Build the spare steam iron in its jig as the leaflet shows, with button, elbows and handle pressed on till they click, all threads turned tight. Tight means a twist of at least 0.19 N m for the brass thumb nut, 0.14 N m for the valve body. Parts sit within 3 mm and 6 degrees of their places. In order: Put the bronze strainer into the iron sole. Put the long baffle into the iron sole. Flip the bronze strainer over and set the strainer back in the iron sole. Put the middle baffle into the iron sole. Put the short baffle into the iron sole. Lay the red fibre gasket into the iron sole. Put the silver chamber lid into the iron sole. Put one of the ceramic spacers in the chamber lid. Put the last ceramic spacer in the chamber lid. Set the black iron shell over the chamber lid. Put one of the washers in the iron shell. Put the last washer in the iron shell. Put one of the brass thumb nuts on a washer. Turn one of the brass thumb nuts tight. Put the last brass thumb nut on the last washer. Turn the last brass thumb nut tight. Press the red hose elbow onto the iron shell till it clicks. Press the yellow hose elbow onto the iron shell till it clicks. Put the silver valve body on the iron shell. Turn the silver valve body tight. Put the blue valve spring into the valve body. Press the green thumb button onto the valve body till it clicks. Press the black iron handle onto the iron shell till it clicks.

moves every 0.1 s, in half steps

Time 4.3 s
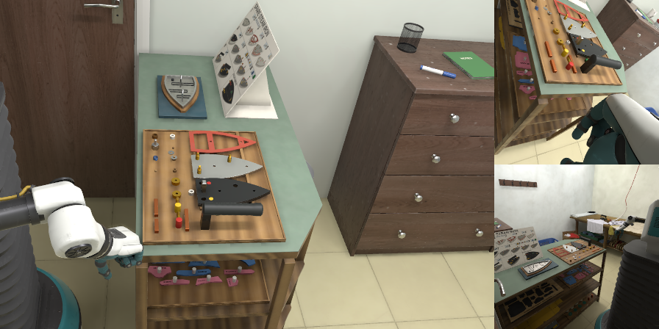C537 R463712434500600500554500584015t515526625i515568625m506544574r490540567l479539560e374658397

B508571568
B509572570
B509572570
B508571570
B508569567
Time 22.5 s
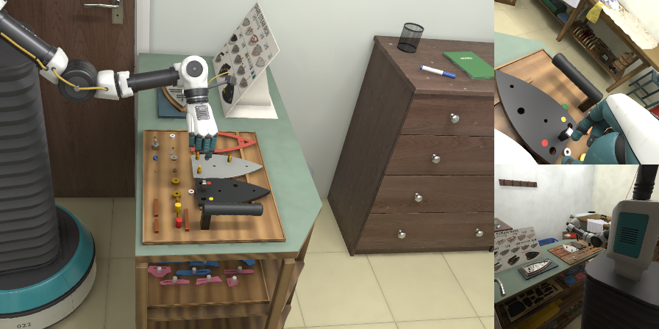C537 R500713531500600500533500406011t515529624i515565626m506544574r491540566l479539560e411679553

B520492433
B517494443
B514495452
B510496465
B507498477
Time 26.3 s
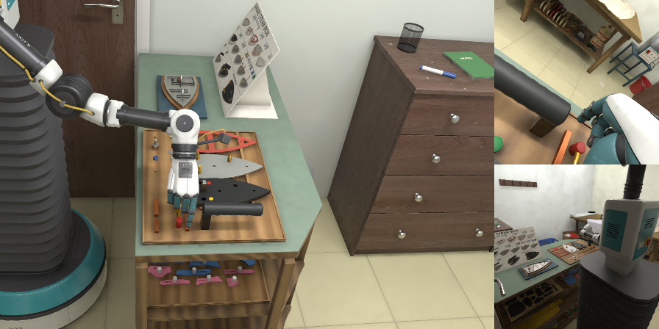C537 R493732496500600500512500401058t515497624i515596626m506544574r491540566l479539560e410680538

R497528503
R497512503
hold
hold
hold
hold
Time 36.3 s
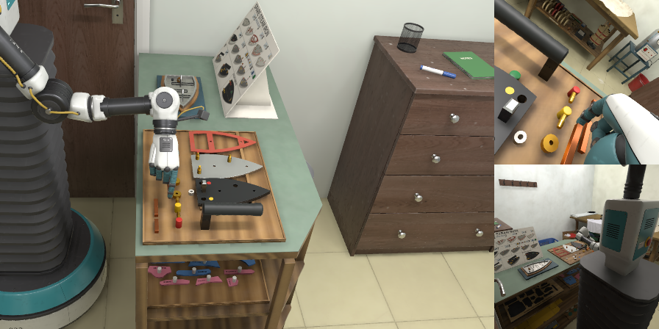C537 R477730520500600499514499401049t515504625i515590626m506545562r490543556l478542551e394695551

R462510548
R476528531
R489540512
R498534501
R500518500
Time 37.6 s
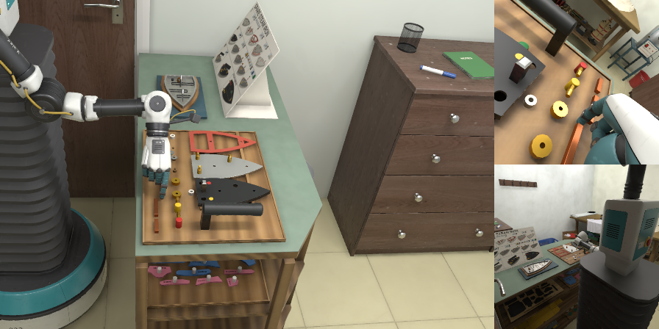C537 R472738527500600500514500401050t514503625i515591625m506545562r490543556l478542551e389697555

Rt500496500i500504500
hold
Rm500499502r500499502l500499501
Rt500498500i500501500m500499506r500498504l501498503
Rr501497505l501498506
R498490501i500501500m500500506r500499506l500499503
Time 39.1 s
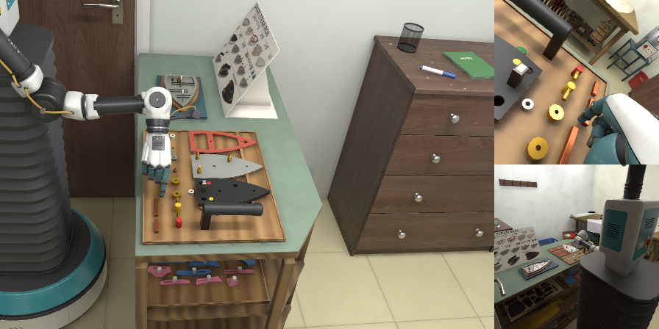C537 R472735527500600499514500401057t514498625i515596625m506544574r490540566l479539559e389697556

R500496503
hold
hold
hold
R498478501t500511500i500488500
R498454501
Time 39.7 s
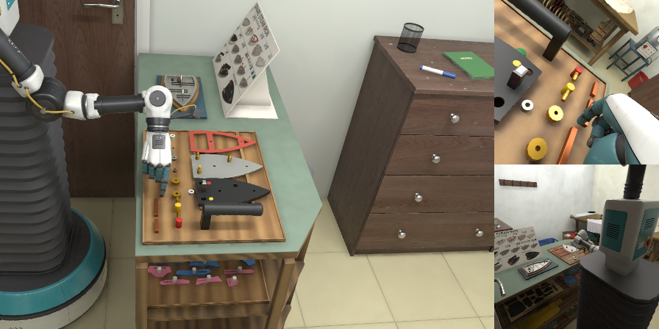C537 R473733527500600499514500401048t514504625i515589626m506544574r490540566l478539559e389697556

R498420501502500499500t500510500i500489500
R497400500t500510500i500489500
R497404500503490497500t500510500i500488500
R497426500503476495500t500509500i500488500
R496458498507460489500t501509500i501488500
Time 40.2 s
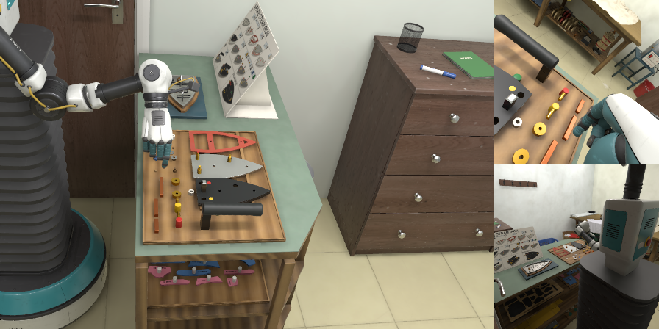C537 R473713526503600502524501403024t514519625i515571626m506544574r490540566l478539559e392695555

R496482495508448485500t500509500i500494500
R495496494510442484500i500497500
R495496494508442482500t500504499i500493499
R496496495510442484500t500504500i500497500
R497498497510442484500t500504499i500497499
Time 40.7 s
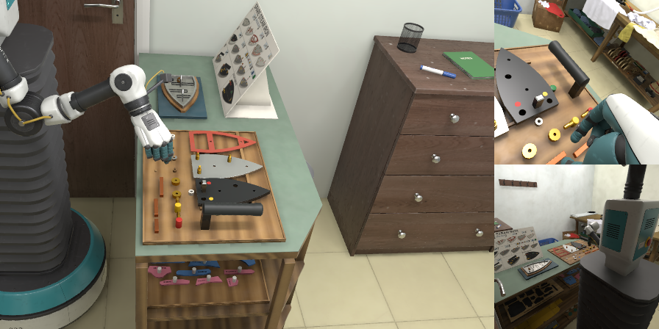C537 R473713525512598514568502426011t515528624i515563625m507544574r490540566l478539559e380702543

R499498496512442487500t501508498i501494498m500500498r500500498l501500499
R499498496515442487500t500501500i500501500m500500501r500500501l501500500
R498496494518442490500r500500501
R499498496519442494500r500500501l500500501
R500498494520440496500
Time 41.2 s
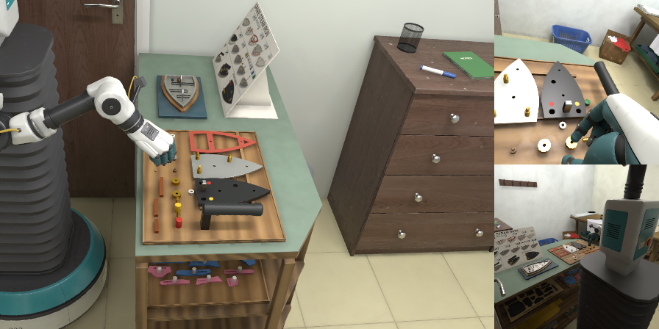C537 R472713525508594533595502469009t515530624i515563625m507544575r490540566l479539559e370698515

R503498495520442496500
R502502493519444494500
R503504495517450496500
R502508496513464497500
R503510497509478498500
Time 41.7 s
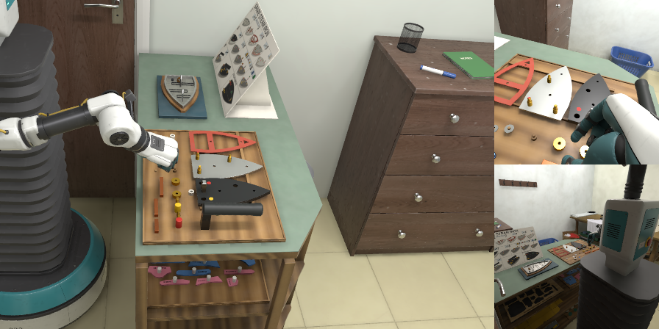C537 R472714524495589546599500510009t515530624i515563625m507544575r490540566l479539560e371686496

hold
R500500500
R498498501500500500500
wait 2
R498518501
R500542503
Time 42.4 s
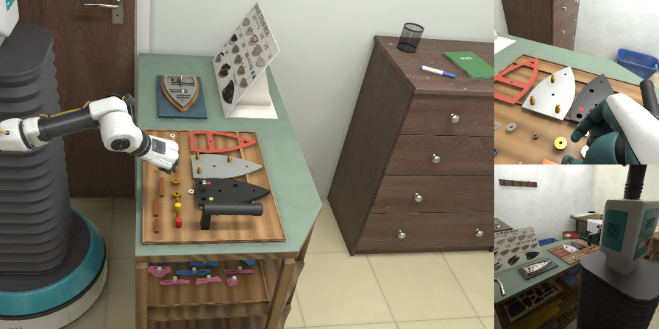C537 R473716523494588547599500513009t515530624i515563625m507544575r490540566l479539560e372686496

R500572503498498501500
R500586503
R500580503
R498564501
R498536501
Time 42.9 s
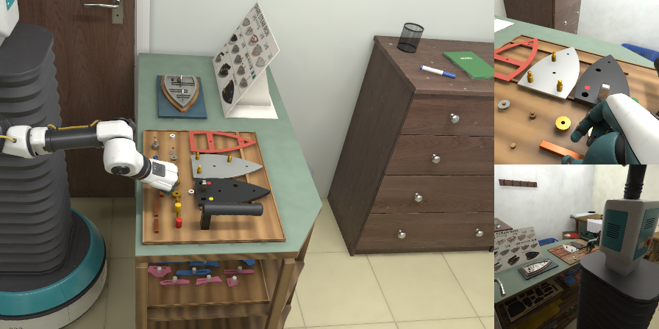C537 R473735524493588547599500514009t515530624i515563625m507544575r490540566l479539560e372692504

R498520501
R498510501
R500506503
hold
hold
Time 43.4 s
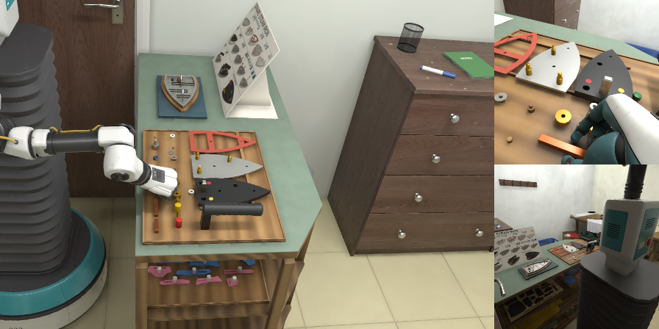C537 R473738523493588546599500514009t515529624i515563625m507544575r490540566l479539560e372692506

R498502504
R500502506500502500500
Rt500501500
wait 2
Rt499505500i500496500
hold
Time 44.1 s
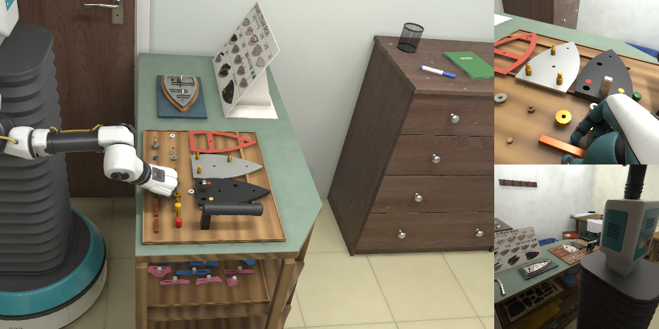C537 R473738524494588546599500513007t516530625i515561625m507544575r490540566l479539560e372693506

R498502504t499506500i500496500
Rt499506499i500496500
Rt499507499i500496500
Ri500495500
Rt499503499i500498499
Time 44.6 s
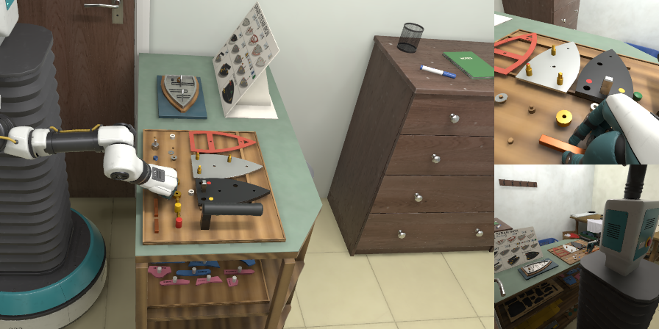C537 R473738524494588546599500513001t516534625i516557626m507544575r490540566l479539560e372693506

Rt499508497i501493497m500500498r500500498l500500499
Rt500513495i502488495m500500497r500500497l501500497
Rt500515495i502487495m500500497r500500497
Rm500500497r500500497l501501497
Rm500500497r500500497
Rm500500497r500500497l500500498
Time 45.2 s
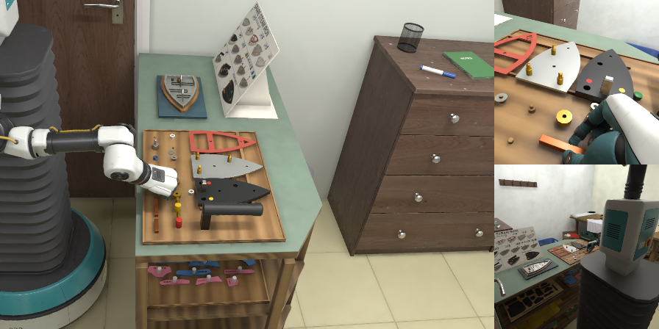C537 R473738524494588546599500513000t516536624i516556625m507544570r490540561l479540555e372693506

Rm500500497r500500497l500500498
hold
Rm500500497r500501497l500501498
R500496503
R500488503m500500497l500501498
R498476501m500500497r500501499
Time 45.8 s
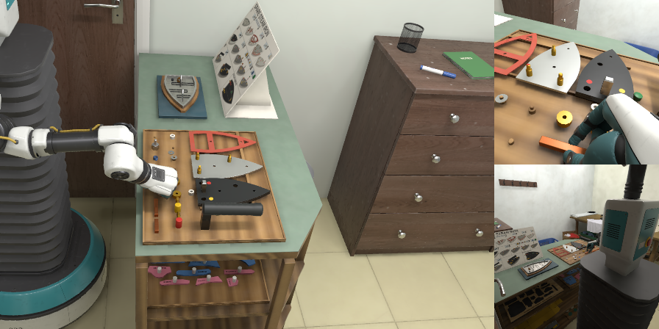C537 R473738524494588547599500513000t515536624i516556625m507544565r490541557l478541552e372693506

R498462501t501509497i502492497l500501499
R498442501t501506499i501495499m500501499r499501499
R498416501t501506498i501494498
R499402498500498500500t501508498i501492497
R497406497501494502500t501509497i501490496r500501500
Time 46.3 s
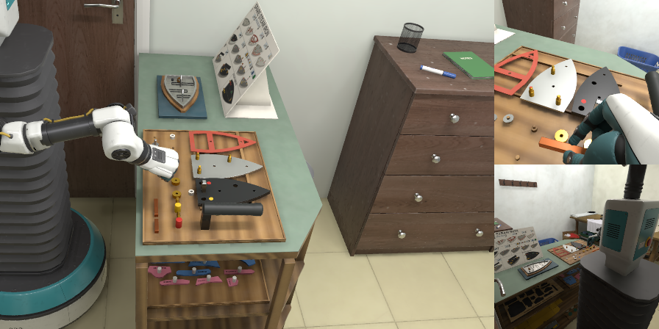C537 R473723524494588546599500513000t515536624i516557625m507545563r490542556l478542551e372688500

R496428493501484502500t502511496i502489496
R495458485500474500500t502512496i502488496
R496482480500466500500t502514495i502487495
R495494478502464499500r500500499
R492496478502462499500
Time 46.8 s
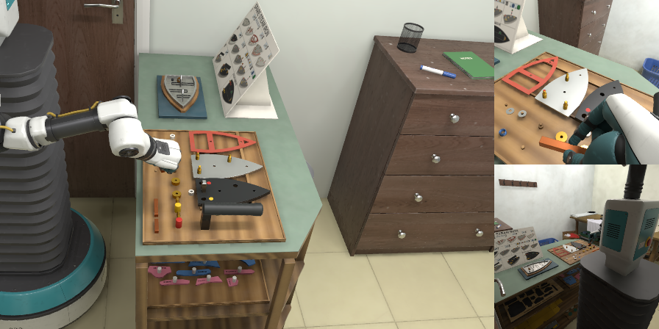C537 R471713519482588544593500537000t516536624i516556625m507545563r490543556l478542551e378681494

R490496479500462500500
R492496478500462500500
R493496480500462500500
R493496482500466500500
R494494490500476500500
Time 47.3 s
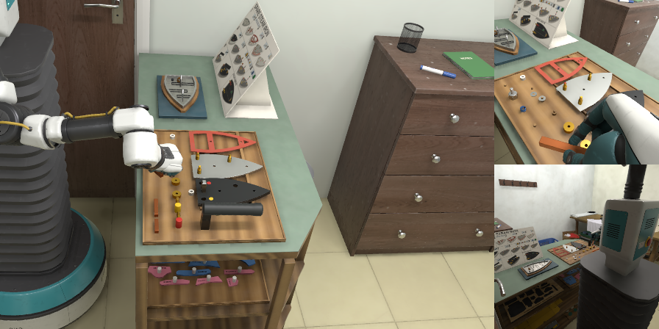C537 R469713513470588537577500564000t516536624i516556625m507545563r490543556l478542551e388677497

R495496494500486500500
hold
hold
R497496503498500501500
hold
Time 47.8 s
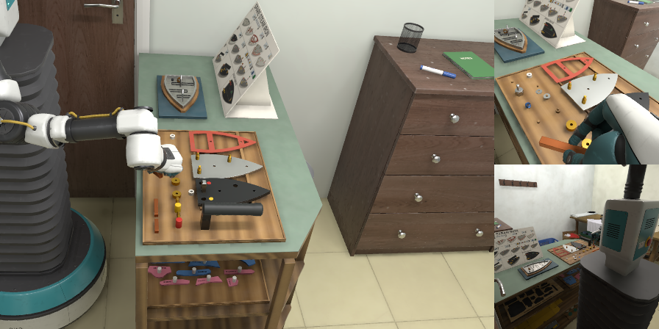C537 R469713513468588535574500567000t516536624i516556625m507545563r490543556l478542551e391676498

R498496501
hold
hold
B500501505
B500501513
B501502524
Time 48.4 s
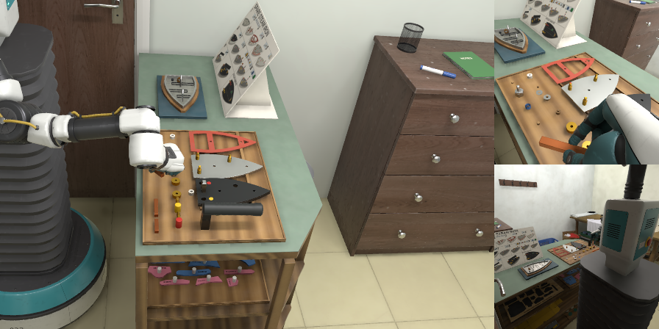C537 R470713515467588535573500568000t516536624i516556625m507545563r490543556l478542551e393676499

B502503534
B502505543
B502505552
B502506559
B502506567
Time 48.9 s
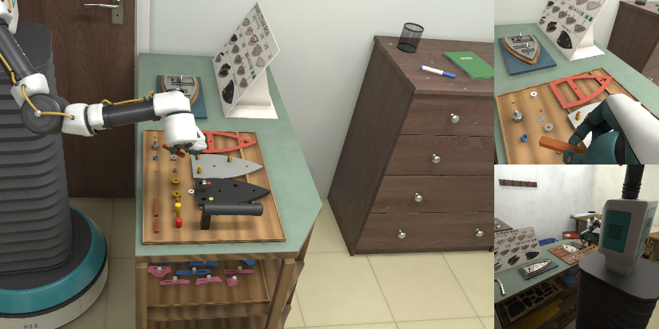C537 R482713539462588529561500579000t516536624i516556625m507545563r490543556l478542551e408676511

B502507572
B502508577
Rt502513496 B503508581
B503508584
B503508585
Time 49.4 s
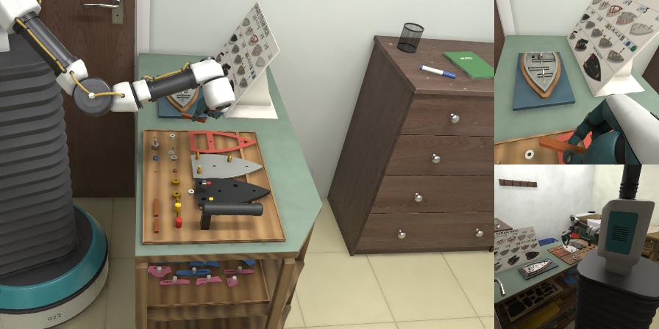C537 R492713585456588517536500593000t516536624i516556625m507545563r490543556l478542551e429676537

B503509584
B503508583
B502508579
B502507575
B502507571
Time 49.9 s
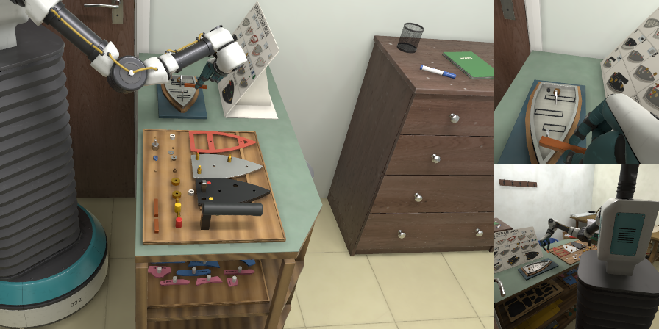C537 R488713633452588503508500600000t516536624i516556625m507545563r490543556l478542551e441676569

B503506565
B502506559
B502505550
B501504541
B501503532
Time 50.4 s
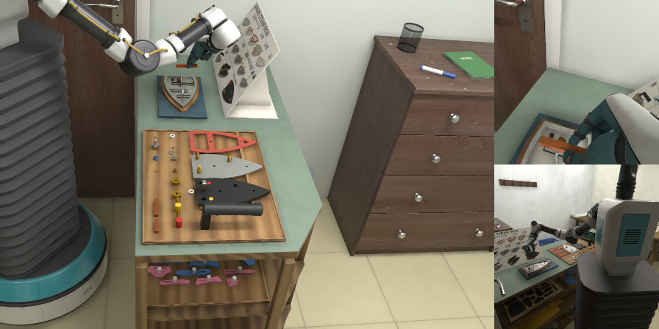C537 R477713665453588494487500599000t516536624i516556625m507545563r490543556l478542551e445676592

B501502522
B501501512
hold
hold
hold
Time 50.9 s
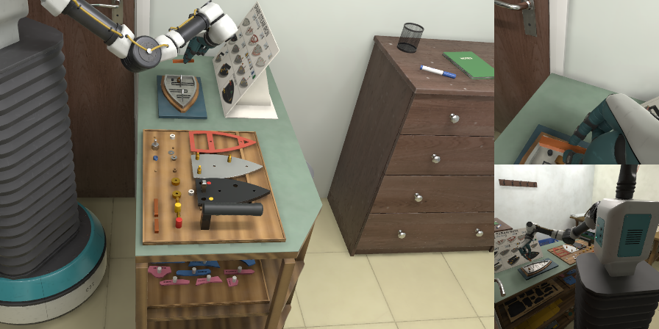C537 R475713671453588492483500599000t516536624i516556625m507545563r490543556l478542551e445676597

hold
hold
R499510493500506500500
R501528489502512499500
R501556486502512499500
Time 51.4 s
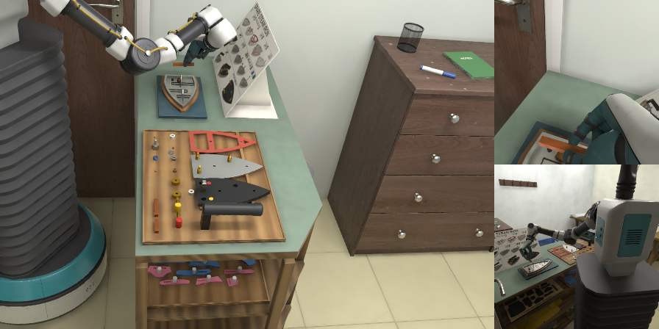C537 R475716670453588494487500599000t516536624i516556625m507545563r490543556l478542551e445677595

R499572493502508499500
R497574497500504500500
R497562500
R497536500
R497516500t503511497i502489496r500501500
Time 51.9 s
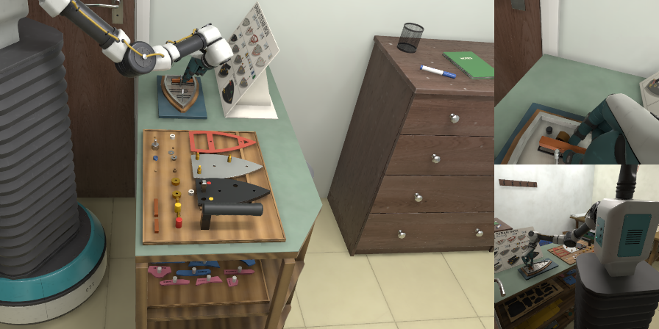C537 R475733669453588496491500600000t516536624i516556625m507545563r490543556l478542551e441681597

Rt503509497i502490496
Rt502505498i501495498
Rr500500501
Rt500506499m500499501r500499501l501500501
Rr500499501
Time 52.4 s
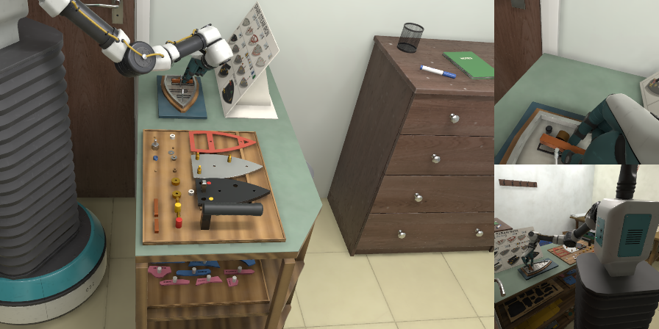C537 R475733669453588496491500600001t517535624i516557625m507545564r490543557l478542552e441681598

R496498498
R496500498
R497502497
R499502498
R497504500
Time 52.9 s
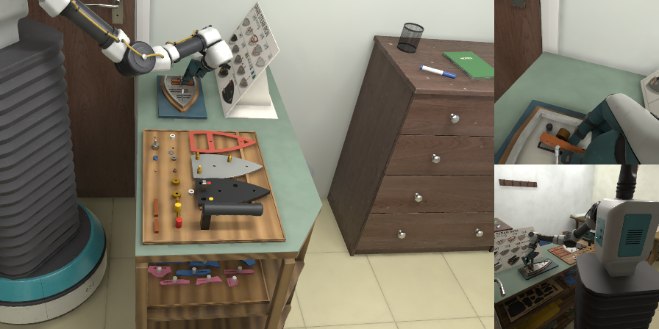C537 R475734669453588496491500600000t517535625i516557625m507544564r490542557l479542552e441681598

R497504500t500506498i501493498m500500501
R497496500t500508497i501492498
Rt500510496i501491497m500500499r500500499
Rt500510497r500501499l500500499
Rm500501498
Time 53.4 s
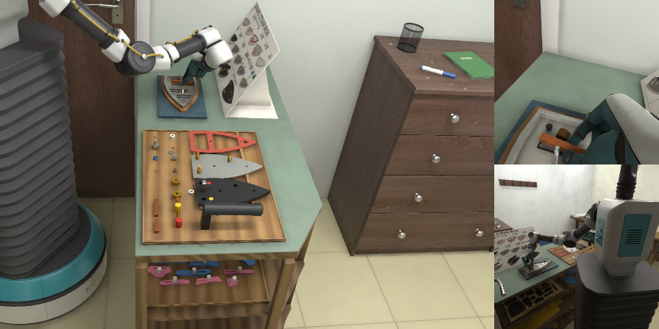C537 R475734669453588496491500600000t517535624i516556625m507544564r490543557l478542551e441681598

hold
hold
hold
R497494500t500512496i502489496
R496494498t500513495i502487495
R492494499t500514495
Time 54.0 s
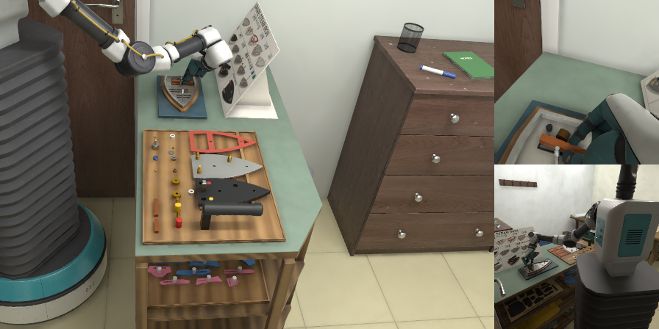C537 R475734669453588496491500600000t517536624i516556625m507545563r490543556l478542551e441681598

R486494499
R487496498500502500500t501514496r499500499
R493498495
R499498498500496500500
R500498500500492500500
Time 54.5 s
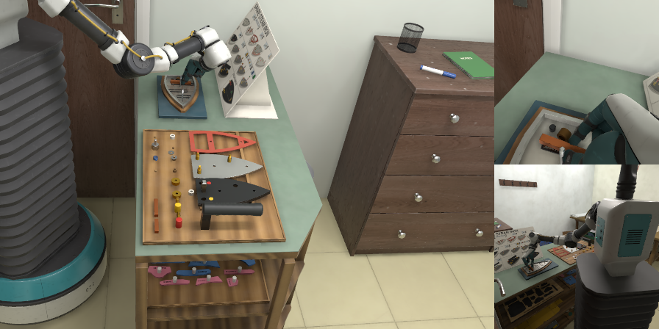C537 R474734669453588495489500599000t516536624i516556625m507545563r489543556l478542551e440682596

hold
R498498501
R496498501499504498500
R496496501500508500500
R494498500500510500500
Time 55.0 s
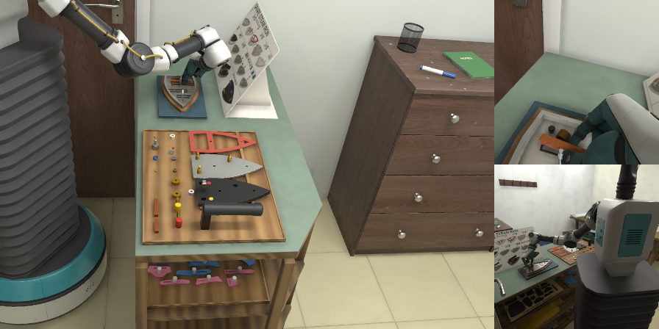C537 R474734669453588496491500600000t516536624i516556625m507545563r489543556l478542551e440682597

R494498500500508500500
R493498498500506500500
R495498497500502500500
R497498497500496500500
R497498497500492500500
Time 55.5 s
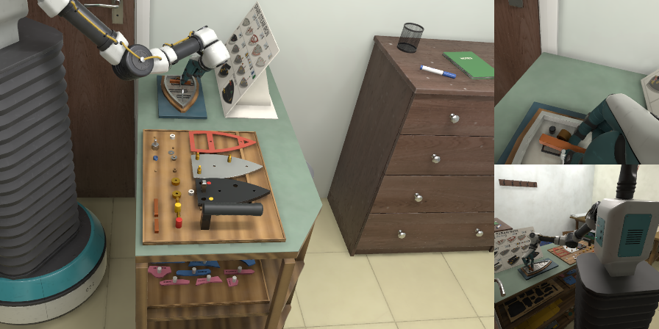C537 R473734669453588497493500600000t516536624i516556625m507545563r489543556l478542551e440682595

R499498498
R500498497
hold
R499498498
R497498500
hold
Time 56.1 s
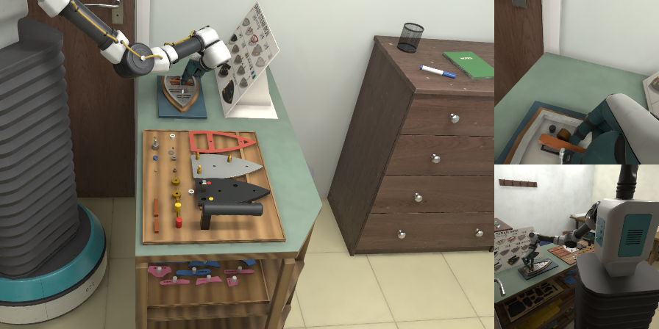C537 R473734669453588496491500600000t517536624i516556625m507545563r489543556l478542551e440682597

hold
hold
R497500500
hold
R497502500
hold
R497496500
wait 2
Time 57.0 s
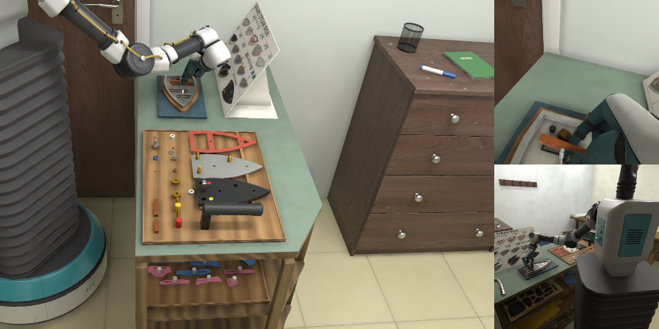C537 R473734669453588496491500600000t516536624i516556625m507545563r489543556l478542551e440682597

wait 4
R497496500
hold
R497496500499504498500
R498496501499506498500
R500496500
R501498502
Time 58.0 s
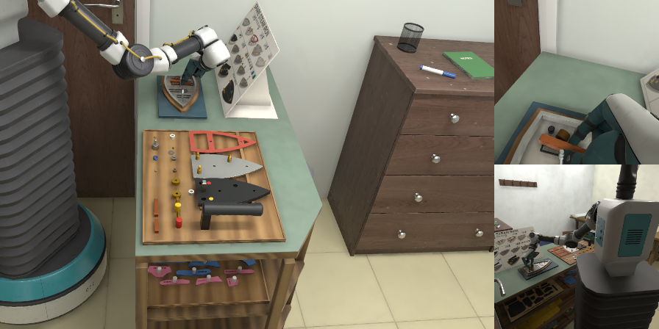C537 R474734669453588496494501600000t516536625i516556625m507545563r489543556l478542551e440682596

R498498501502496499500
R494498502500494500500
R493498501500494500500
R494498500500498500500
R495498497500504500500
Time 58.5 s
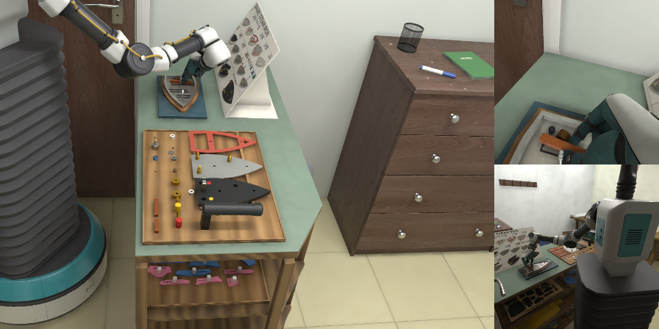C537 R473734669453588496491500600000t516536625i516556625m507545563r489543556l478542551e440682597

R496500495500508500500
R496500495500510500500
R498500494500510500500
R499500496
R500500497
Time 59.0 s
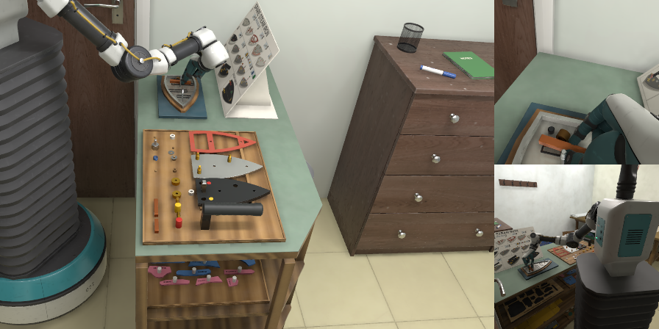C537 R473734669453588499497500600000t516536624i516556625m507545563r489543556l478542551e440683593

R502500499500496500500
R500500500500494500500
R500500503499494498500
hold
hold
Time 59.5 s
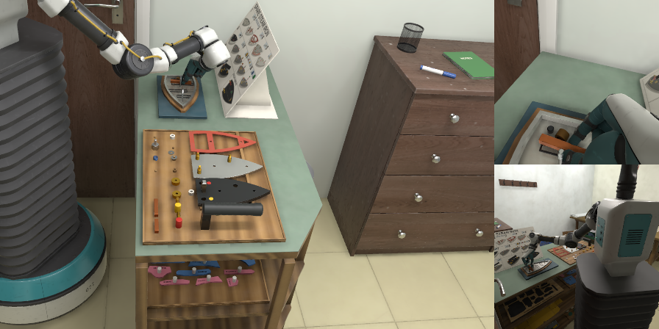C537 R474734669453588497494500600000t517536625i516556625m507545563r489543556l478542551e440682596

R496500498
hold
hold
hold
hold
R496502498
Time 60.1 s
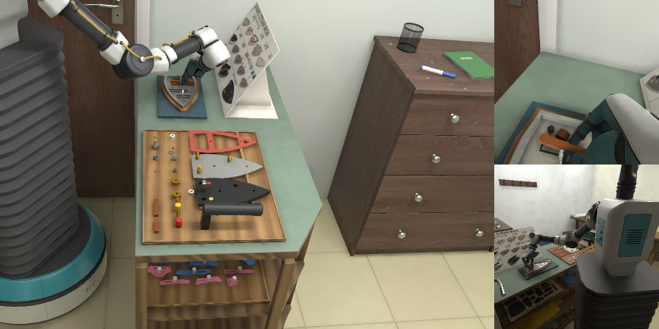C537 R474734669453588497494500600000t516536625i516556625m507545563r489543556l478542551e440682596

hold
R497504500
hold
hold
R497496500
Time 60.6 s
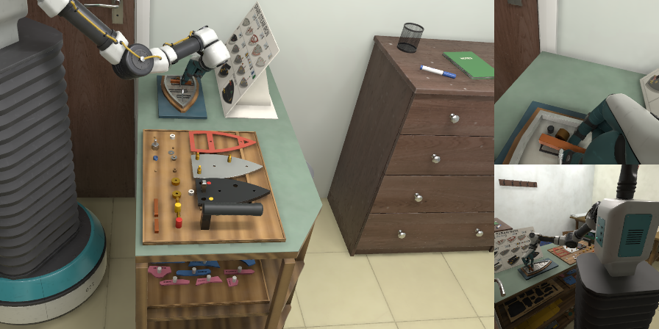C537 R474735669453588497494500600000t517536625i516556625m507545563r489543556l478542551e440682596

hold
hold
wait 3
R496496498
hold
R499496498501500502500
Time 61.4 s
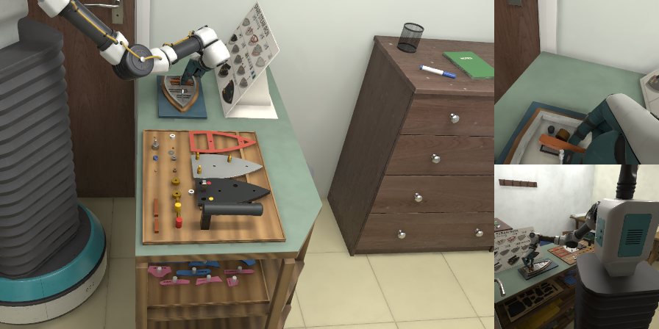C537 R474734669453588497494501600000t516536625i516556625m507545563r489543556l478542551e440682595

R502496499501498502500
R500498500
R496498501
R493498498502496499500
R495498497502494499500
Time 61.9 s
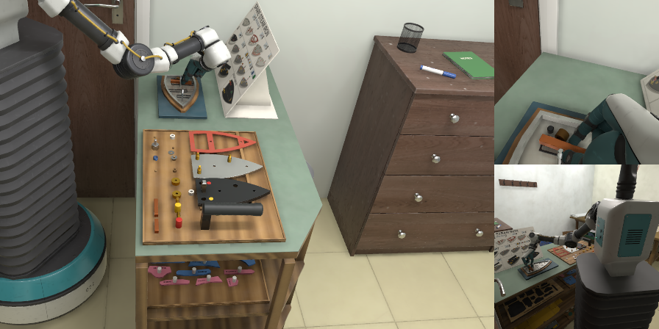C537 R474734669453588497492500600000t516536625i516556625m507545563r489543556l478542551e440682596

R497498497500494500500
R500498497
R503500497500504500500
R503500497500508500500
R502498499500510500500
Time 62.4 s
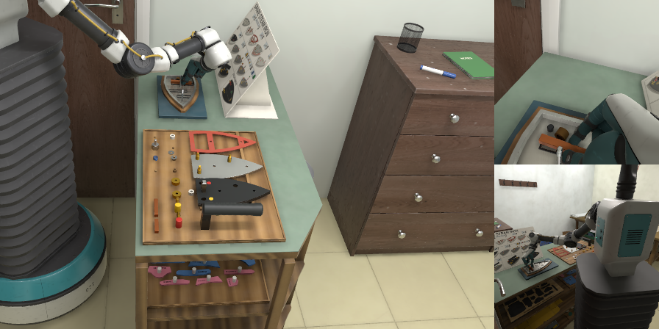C537 R474735669453588497492499600000t516536625i516556625m507545563r489543556l478542551e440682596

R500498500500510500500
R498500501
R497500503
R495500504499496498500
R493500504499494498500
